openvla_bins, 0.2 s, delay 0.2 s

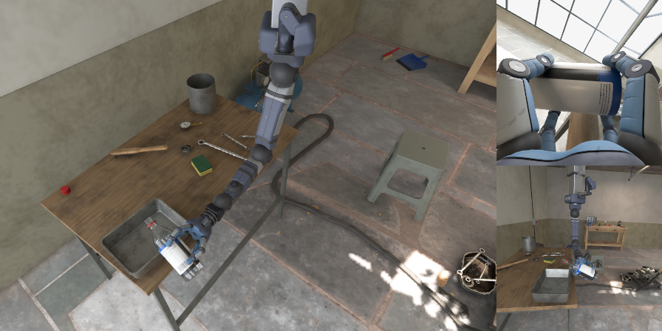R -233 291 1066, -56 61 -56, -79 -18 58, 95, tips 0 -59 147, 56 0 147, -2 51 147, -52 2 147. Base. Camera 1892, 0 -68 -73

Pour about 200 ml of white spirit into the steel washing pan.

128 129 129 120 137 120 136 128 128 128 128 128 128 128 128 128 128 127 128 128 128 128
